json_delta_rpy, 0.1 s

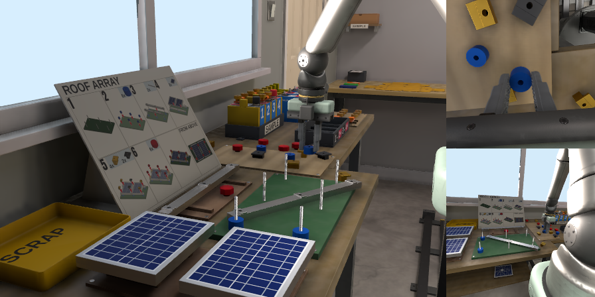R -142 -414 880, 0 0 -100, 4 100 0, 27. Base. Camera 1061 -124 1197, -88 -39 -26, -41 91 -1

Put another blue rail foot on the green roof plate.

{"arm": {"position": {"x": 24.6, "y": -2.1, "z": 9.1}, "rotation": {"roll": -0.1, "pitch": 0.1, "yaw": -2.3}, "grip": 0.00}}
